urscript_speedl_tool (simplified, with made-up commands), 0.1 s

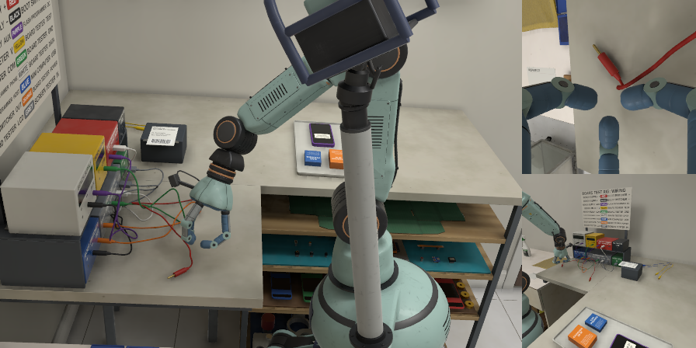R -97 773 1002, -31 84 -45, 47 55 69, 23, tips 0 -19 133, 17 10 133, -17 10 133. Base. Camera 1683, 3 51 86, 100 -6 0

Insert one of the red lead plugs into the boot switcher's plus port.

speedl(in_tool([-0.015, 0.053, 0.075, -0.01, -0.05, -0.06]), a=5)
rq_move(214)
set_thumb([0.000, 0.000, 0.000])
set_index([0.000, 0.000, 0.000])
set_middle([0.000, 0.000, 0.000])
set_base([0.000, 0.000, 0.00])
